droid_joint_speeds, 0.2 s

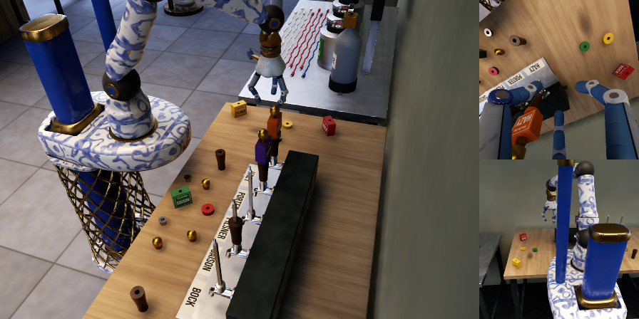R joints 2 23 30 100 -13 60 2, 481 165 272, 0 1 -100, 86 51 1, 60, tips 0 -38 147, 33 19 146, -33 19 146. Torso joints 572. Base. Camera 763 -865 941, -27 70 -66, 94 33 -4

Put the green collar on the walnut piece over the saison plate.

[-0.39, 0.39, -0.10, 0.09, -0.24, -0.43, 0.45, 0.58, 0.000, 0.000, 0.000, 0.000, 0.000, 0.000, 0.000, 0.000, 0.000, 0.000, 0.000, 0.000, 0.00]
